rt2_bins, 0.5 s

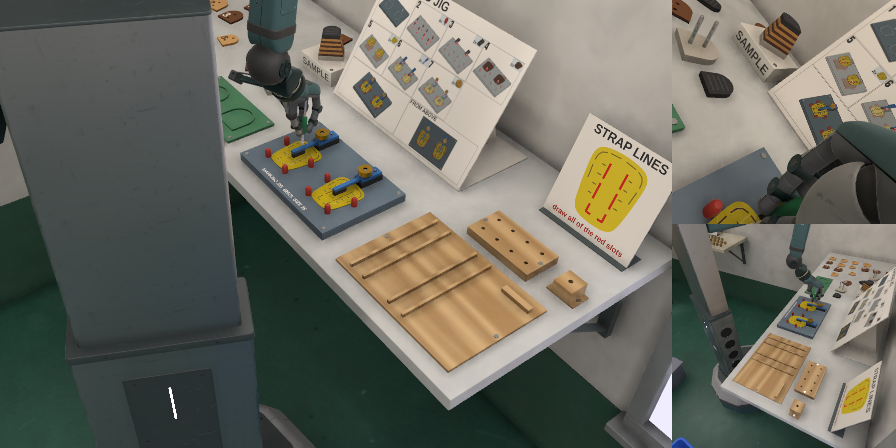R 366 -291 893, 0 0 -100, 70 -71 0, 1, tips 15 38 124, 24 52 125, 6 57 125. Base. Camera -922 -91 1823, 72 -15 -67, -19 -98 2

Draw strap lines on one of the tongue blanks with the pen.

0 130 125 130 128 128 127 255 128 127 128 128 128 128 128 128 128 128 128 128
